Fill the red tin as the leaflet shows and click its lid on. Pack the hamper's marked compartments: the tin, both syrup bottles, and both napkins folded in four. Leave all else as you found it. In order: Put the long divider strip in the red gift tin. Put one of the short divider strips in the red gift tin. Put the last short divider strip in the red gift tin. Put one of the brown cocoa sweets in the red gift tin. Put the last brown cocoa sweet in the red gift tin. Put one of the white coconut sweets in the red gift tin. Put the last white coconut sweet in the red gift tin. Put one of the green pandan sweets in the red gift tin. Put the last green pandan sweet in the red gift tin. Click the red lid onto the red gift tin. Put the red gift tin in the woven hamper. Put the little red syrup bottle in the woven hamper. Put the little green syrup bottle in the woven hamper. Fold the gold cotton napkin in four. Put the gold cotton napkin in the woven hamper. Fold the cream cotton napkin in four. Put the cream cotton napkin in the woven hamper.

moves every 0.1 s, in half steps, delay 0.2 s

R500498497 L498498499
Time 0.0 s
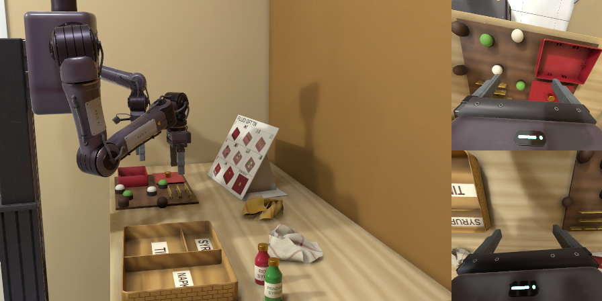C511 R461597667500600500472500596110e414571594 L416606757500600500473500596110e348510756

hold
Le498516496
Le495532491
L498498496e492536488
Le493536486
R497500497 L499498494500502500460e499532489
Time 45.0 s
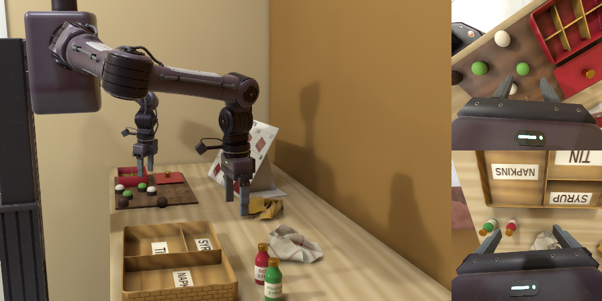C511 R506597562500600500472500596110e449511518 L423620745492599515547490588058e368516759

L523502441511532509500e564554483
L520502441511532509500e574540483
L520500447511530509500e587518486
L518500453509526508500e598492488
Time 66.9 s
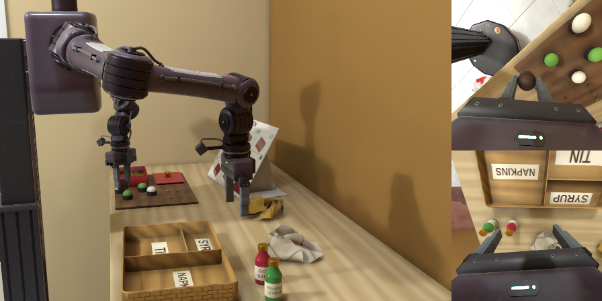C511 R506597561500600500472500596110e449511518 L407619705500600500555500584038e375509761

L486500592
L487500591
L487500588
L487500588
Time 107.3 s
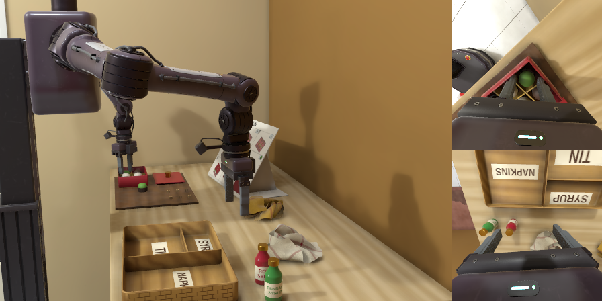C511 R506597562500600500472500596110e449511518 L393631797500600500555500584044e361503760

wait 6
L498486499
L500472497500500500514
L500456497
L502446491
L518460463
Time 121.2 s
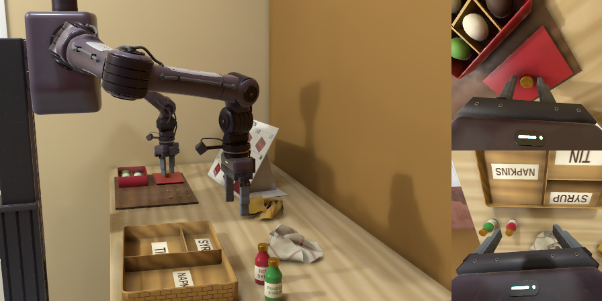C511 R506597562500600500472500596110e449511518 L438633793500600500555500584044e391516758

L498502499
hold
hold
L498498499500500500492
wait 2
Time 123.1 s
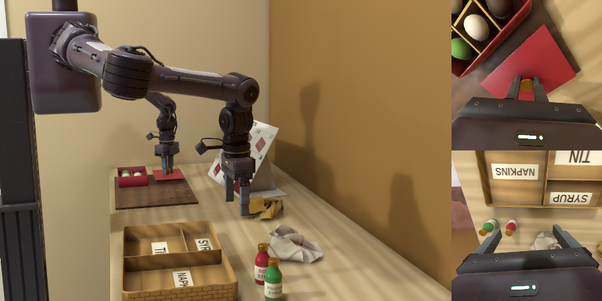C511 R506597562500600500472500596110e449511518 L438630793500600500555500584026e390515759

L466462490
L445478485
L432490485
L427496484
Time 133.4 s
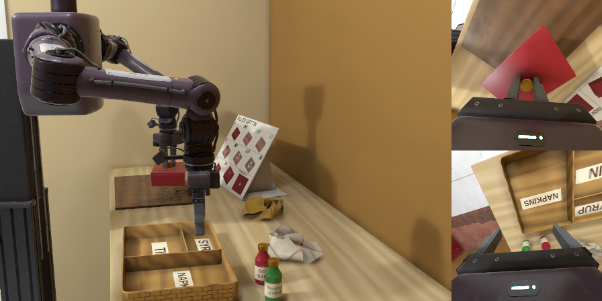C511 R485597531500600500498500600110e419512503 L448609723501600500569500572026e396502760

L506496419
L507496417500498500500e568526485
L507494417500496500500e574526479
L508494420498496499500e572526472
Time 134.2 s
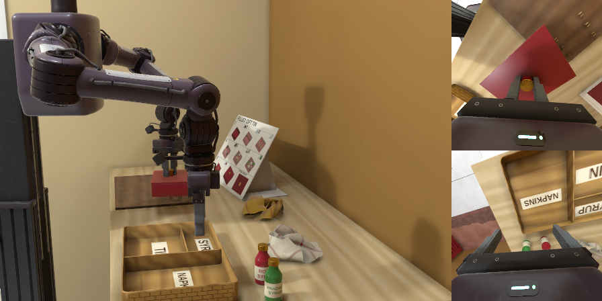C511 R485597530500600500498500600110e419512503 L452608687500600500565500576026e424514751

L502496424500498500500e576508445
L500496428498496499500e574494440
L498496428e571486436
L498494428500498500500e572480430
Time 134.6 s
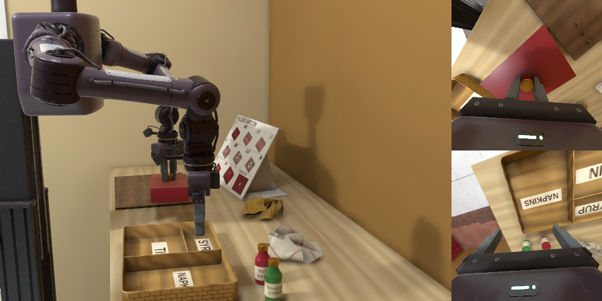C511 R485597530500600500498500600110e419512503 L453608672500600500564500577026e436517742

L498496428e568478424
L499496431e553492423
L497496430498498499500e544494423
L497496430e541486422
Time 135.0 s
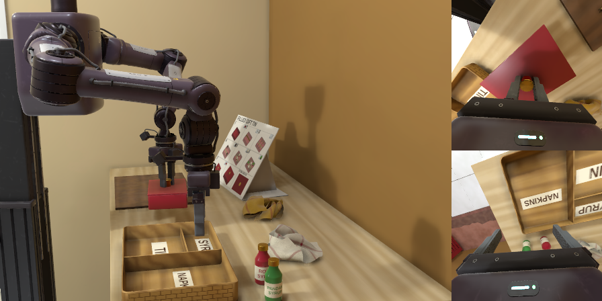C511 R484597530500600500498500600110e419512503 L453608656500600500563500578026e452513727

L499496431498498499500
L497494430500498500500
L496494428500498500500
L496496428e520492419
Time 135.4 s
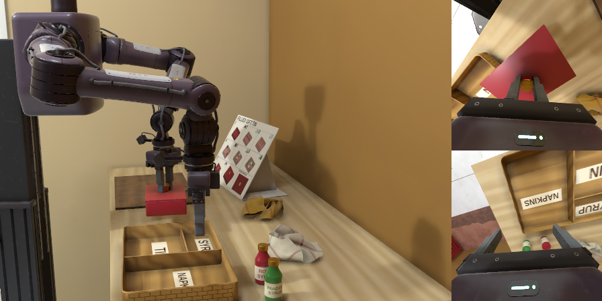C511 R485597530500600500498500600110e418511503 L453608640500600500561500579026e460512710

L498496428498498499500e516484417
L499496431e509492427
L498496433498498499500e503500431
L499494431500498500500
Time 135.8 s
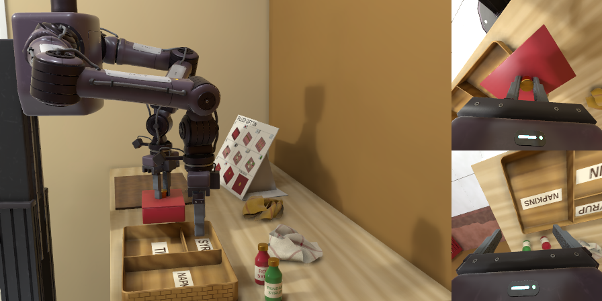C511 R485597530500600500498500600110e419512503 L453608624500600500560500580026e465512693

L498494428500496500500
L497496430
L496496432
L497500439498498499500
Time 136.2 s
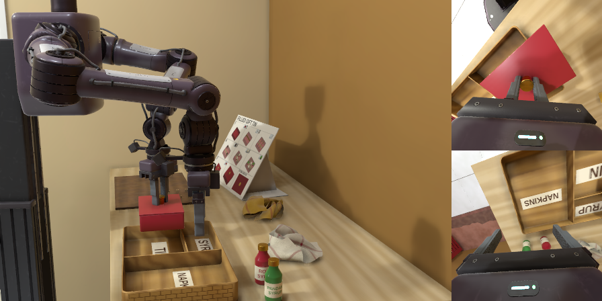C511 R485597530500600500498500600110e419512503 L453608608500600501558499581026e464513677

L497502450
L497506472
L499508493
hold
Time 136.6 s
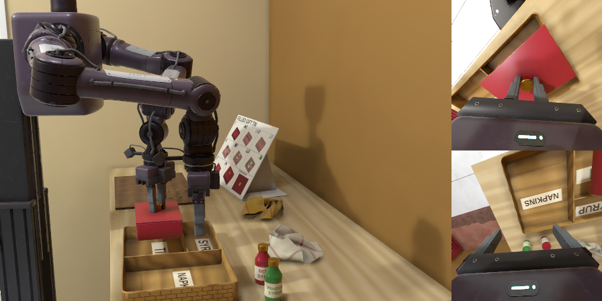C511 R484597530500600500498500600110e419512503 L452610595501600500558500582026e461515664

L498498504
hold
hold
hold
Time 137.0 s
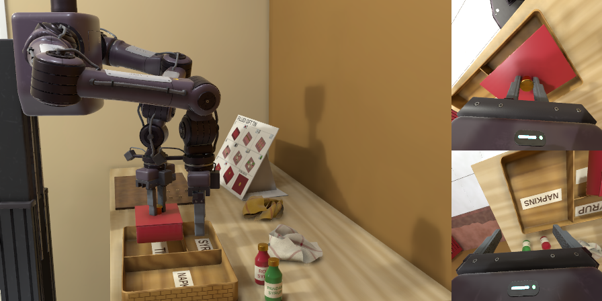C511 R485597530500600500498500600110e419512503 L453611595501600500558500582026e461516664

hold
L498496504
L497496505
hold
hold
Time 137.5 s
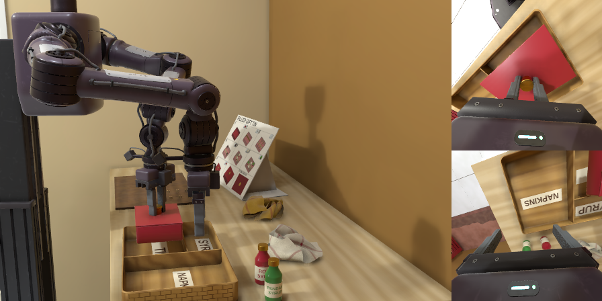C511 R484597530500600500498500600110e419512503 L453611595501600500558500582026e461516664

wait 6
L491502500
L483510499
L483518499
L488524501
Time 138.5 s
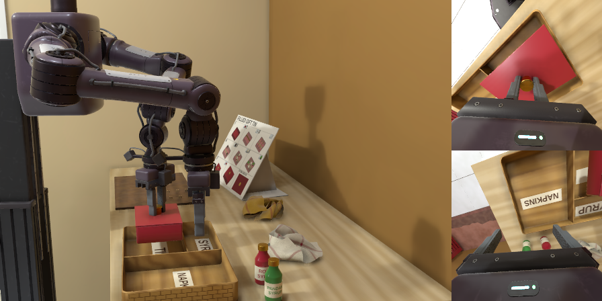C511 R485597530500600500498500600110e419512503 L452611596501600500557500582026e461516664

L495528502e494510489
L497530503e493510486
L497528501e492516490
L497528501e489526495
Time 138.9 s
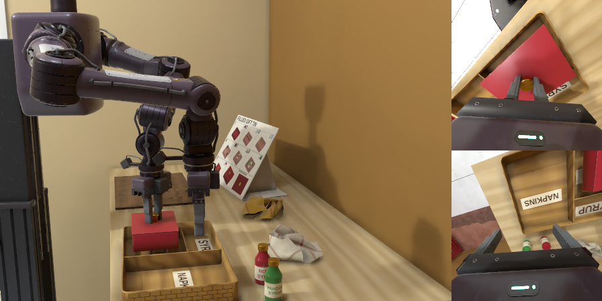C511 R484597530500600500498500600110e419512503 L450618595501600500558500582026e459520662

L498522504500500500500e489528499
L498514504e491522500
L499510502
L497508501
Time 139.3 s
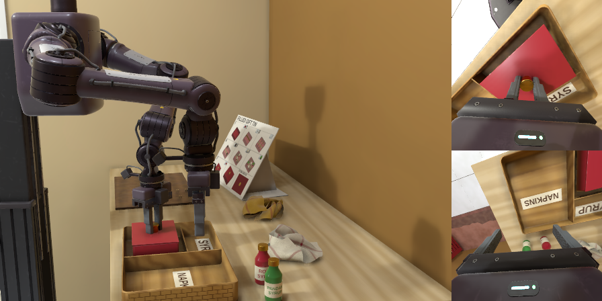C511 R485597530500600500498500600110e419511503 L450625595500600500558500582026e457525662

hold
hold
hold
L498498504
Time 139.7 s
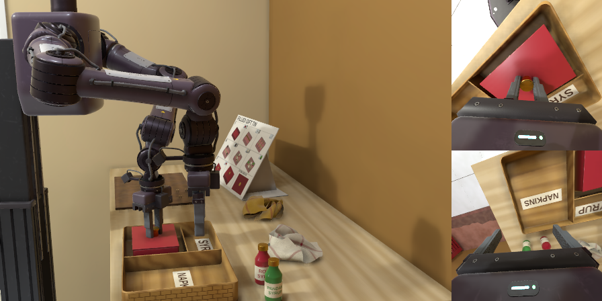C511 R484597530500600500498500600110e419511503 L450626595500600500558500582026e457526662

L498500504
L497500501
L497498501
hold
hold
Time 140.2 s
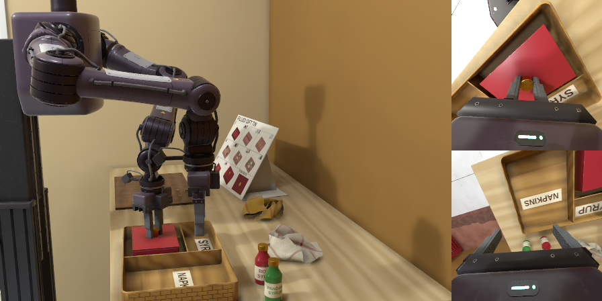C511 R484597530500600500498500600110e419511503 L450627595501600500557500582026e457526661

L497500503500500500519
hold
hold
hold
L499500502
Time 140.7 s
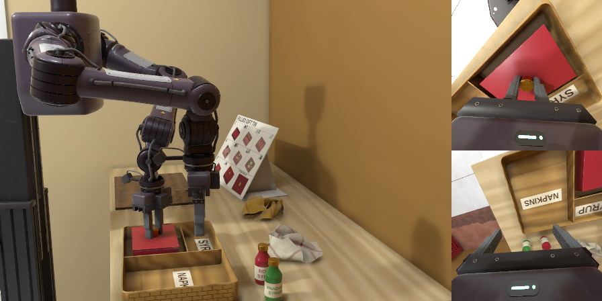C511 R484597530500600500498500600110e419511503 L450627595500600500558499582035e457526661

hold
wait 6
L499488502
L499474502
L497460501
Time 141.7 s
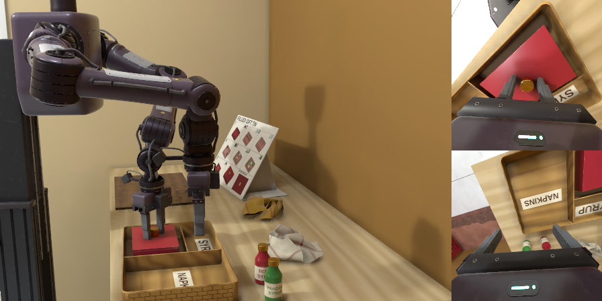C511 R484597530500600500498500600110e419511503 L450627595500600500558500582045e457526662

L497450505
L500446513
R498498504500500500460 L503448528
R511500510500500500460 L508454554e523468550
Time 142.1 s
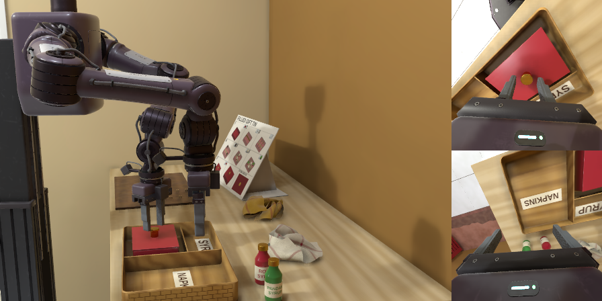C511 R485597530500600500498500600110e419511503 L450619595501600500557500582045e458523663

R525502518500498500460e532504512 L514462579e527450570
R538506527500496500500e548500520 L516468593e521454578
R552506531498496499460e558498527 L513472596e512466585
R556508532498496499472e564496534 L508480596500498500500e505476590
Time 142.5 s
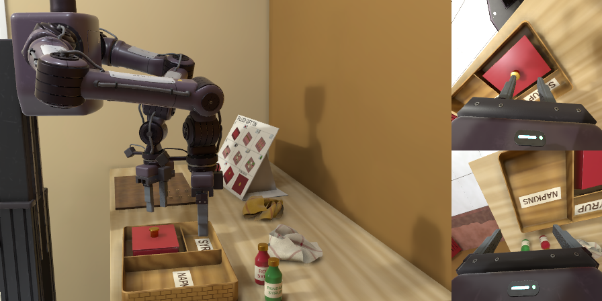C511 R487597532500600500497500600104e422512504 L452609606501600500557500582045e463516674

R556508532501496498500e562492537 L506484597500496500500e497482591
R554508531500496500500e563490540 L503490598e488484593
R554508531498496499500e560494546 L501494598502496501500e483482594
R556508532499496497500 L500496599
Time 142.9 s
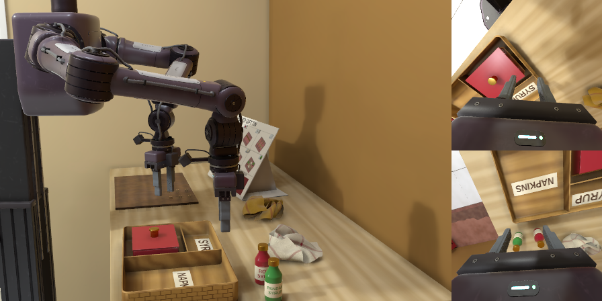C511 R500600538500600500494500600062e434511511 L455604627501600500556500583045e465509695

R556508532501496498500 L500496599500496500500
R550514530500496500500 L499496598500496500500
R544522525 L499496598500496500500
R530532516 L500496599500496500500e442480583
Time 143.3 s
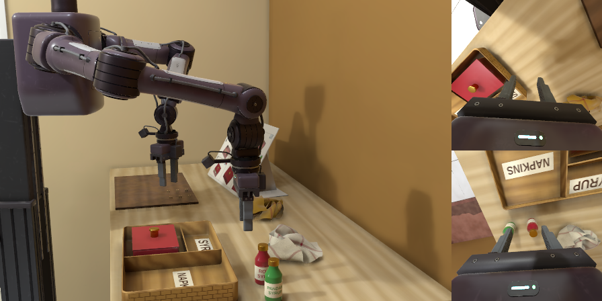C511 R514602546500600500491500600062e449512523 L456603651500600500553500584045e456505722

R516534509 L501494598501496498500
R508528506 L499494597500496500500
R504520502 L498496594502496501500
R499512502 L499498579502496501500
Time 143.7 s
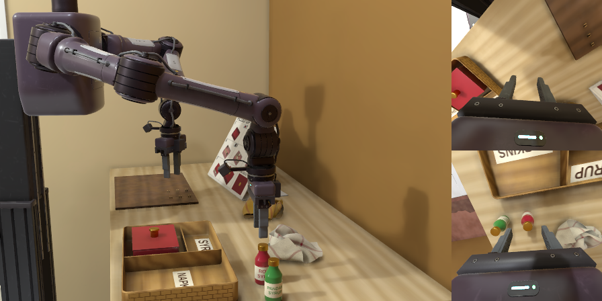C511 R520609549499600500490500599062e454515531 L456602673501600499551500586045e441501741

L499498555
R498498499500498500500 L499498526
R498498499 L499498506
hold
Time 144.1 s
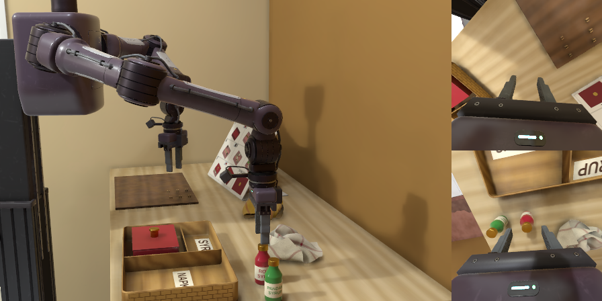C511 R521612549500600500490500599062e454516531 L456602687500600500549500587045e431501748

hold
hold
hold
hold
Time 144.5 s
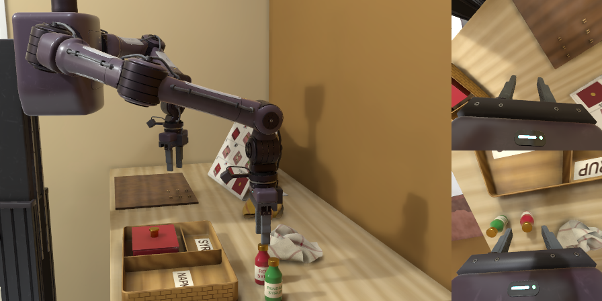C511 R521612549500600500489500599062e454516532 L456602688500600500549500587045e430500749

R495496502
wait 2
R498498499
hold
R497498501
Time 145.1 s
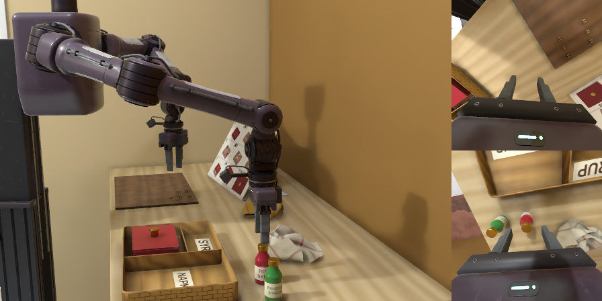C511 R521611549500600500489500599062e454516531 L456602688500600500549500587045e430500749

hold
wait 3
R497506501
R497516501
R497526501
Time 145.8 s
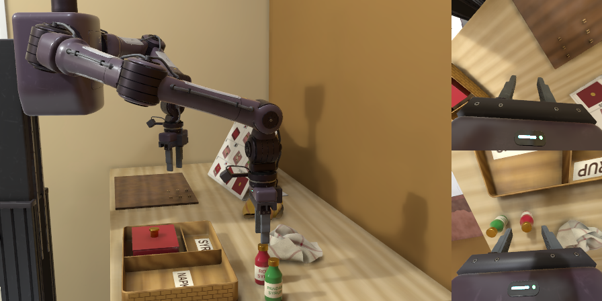C511 R521612549500600500489500599062e454516531 L456602688500600500549500587045e430500749

R498532499
R496536498
R497536501
R497534501
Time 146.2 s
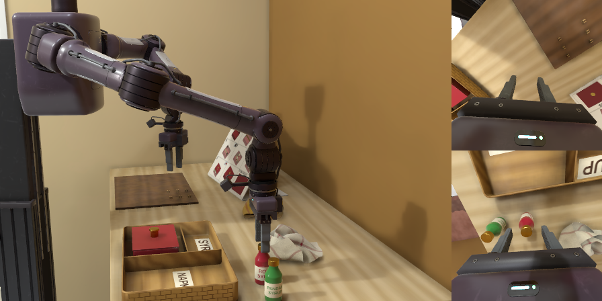C511 R521619549499600500489500599062e455519535 L456602688500600500549500587045e430500749

R497534501
R498534499
R497534501
R497528501
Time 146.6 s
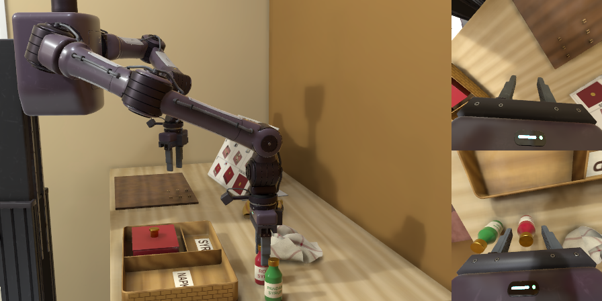C511 R521626549500600500489500599062e456522538 L456602688500600500549500587045e430500749

R496520500
hold
hold
hold
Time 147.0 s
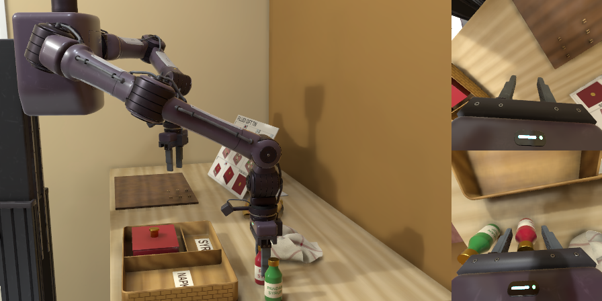C511 R521632550500600500489500599062e456526542 L456602688500600500549500587045e430500749

R497498501500500500496
hold
hold
hold
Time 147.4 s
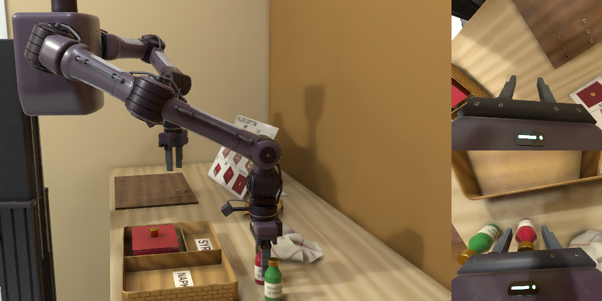C511 R521632550500600500489500599062e457526543 L456602688500600500549500587045e430500749

hold
R496496498501500498496
hold
R496498500500500500496
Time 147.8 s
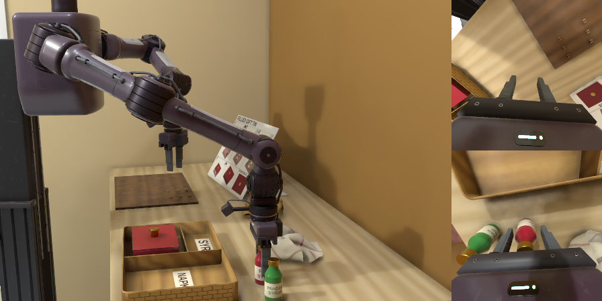C511 R521632550500600500489500599054e456526542 L456602688500600500549500587045e430500749

hold
R496498500500500500496
hold
R496498500500500500496
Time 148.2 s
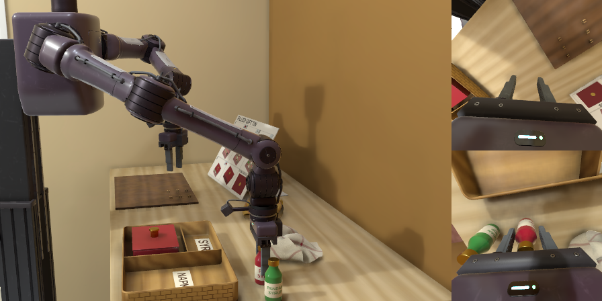C511 R521632549500600500489500599046e456526542 L456602688500600500549500587045e430500749

hold
R496498500500500500496
hold
R496498500500500500496
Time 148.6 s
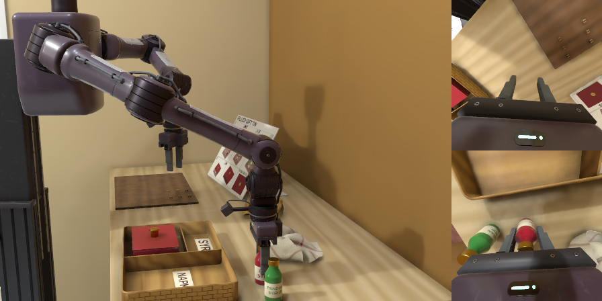C511 R521632549500600500489500599039e456526542 L456602688500600500549500587045e430500749

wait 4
R496484500
R496468500
R498448499
R496436500e499466473
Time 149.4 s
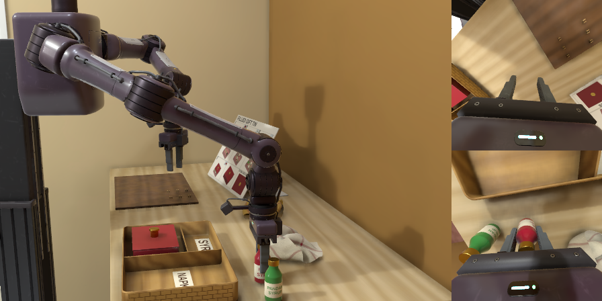C511 R521629549500600500489500599039e456525540 L456602688500600500549500587045e430500749

R491432509e497466474
R482438520e494472475
R470460541
R456484561500498500500
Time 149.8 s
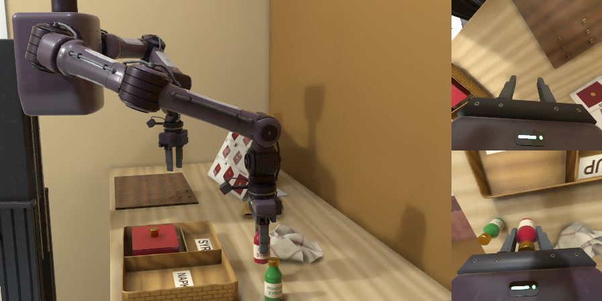C511 R520617551500600500489500599039e455519534 L456602688500600500549500587045e430500749

R447496572
R449496573500498500500
R449498573
R447500572500496500500
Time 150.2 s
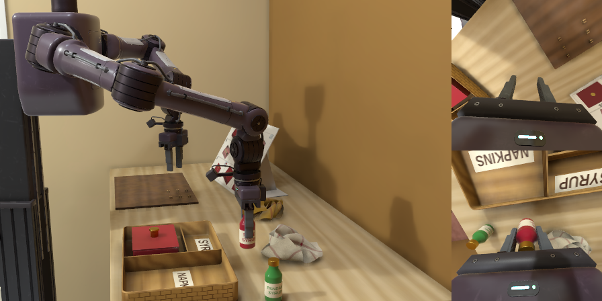C511 R510614566500600500488500599039e451518529 L456602688500600500549500587045e430500749

R449498571e506506511
R449498571502498501500
R449498573502498501500e516500523
R449498573500498500500e519496526
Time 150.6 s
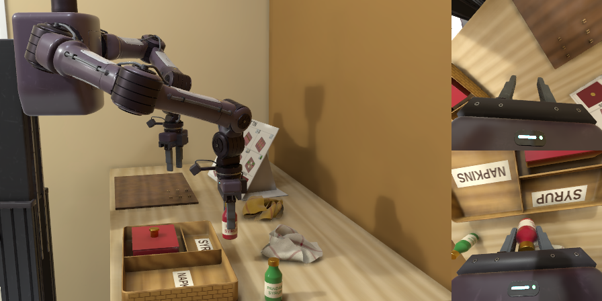C511 R499614582500600500486500599039e452520531 L456602688500600500549500587045e430500749

R449496571500498500500e519502531
R449498571500498500500e519506535
R449500573500496500500e524496540
R449500571e524498544
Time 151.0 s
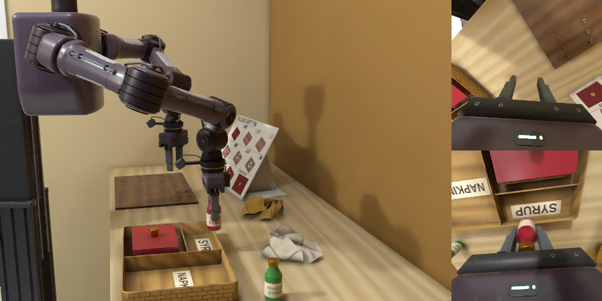C511 R489614596500600500485500599039e455520535 L456602688500600500549500587045e430500749

R457508560502498501500
R466516544
R481520522
R493518506
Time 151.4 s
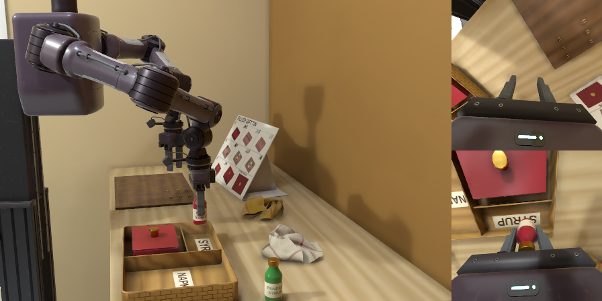C511 R480615611500600500483500598039e459521543 L456602688500600500549500587045e430501749

R499510497
hold
hold
hold
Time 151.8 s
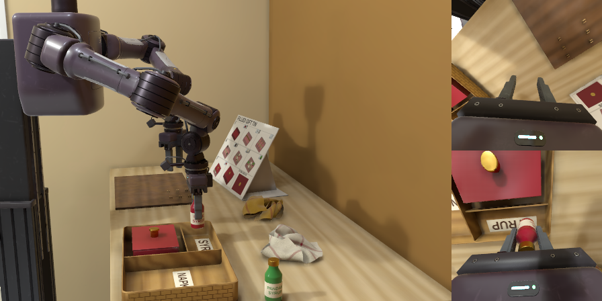C511 R478619612500600500483500598039e459524546 L456602688500600500549500587045e430501749

hold
hold
R499500497
R500500496
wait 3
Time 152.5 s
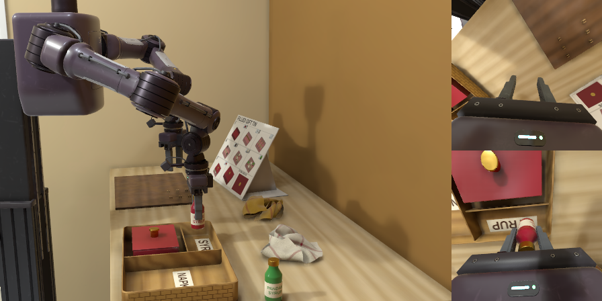C511 R479619612500600500483500598039e459524546 L456602688500600500549500587045e430501749

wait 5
R498516499
R498534499
R496542498
R498538499
R497530497
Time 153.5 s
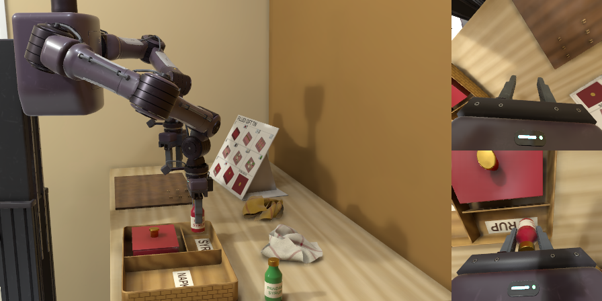C511 R479623612500600500483500598039e459526547 L456602688500600500549500587045e430501749

R499522497
R498516499
R498510499
hold
